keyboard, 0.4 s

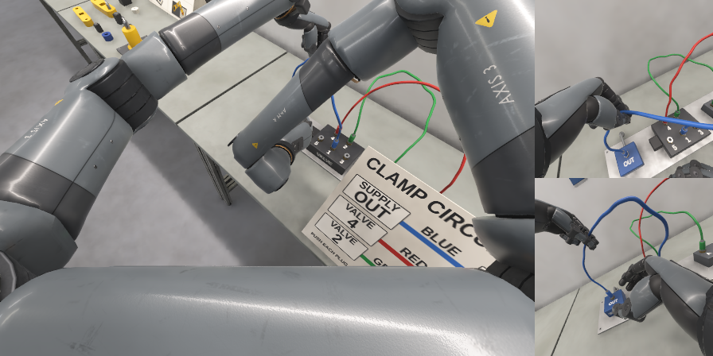R 56 460 424, -24 44 87, 96 0 27, 37, tips 16 20 124, 26 74 125, 6 74 125, -13 40 67. L 131 365 538, 23 94 -24, -75 2 -66, 0, tips 16 -43 124, 24 -51 125, 6 -46 124, -14 -43 57. Base. Head 0 62. Camera 621, 0 88 47, 100 0 0

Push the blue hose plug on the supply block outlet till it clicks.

R> a25 r20 s36 k3 l1 z5 thumb 0 -2 0 index 0 2 0 middle 0 3 0 L> d6 f1 w5 q3
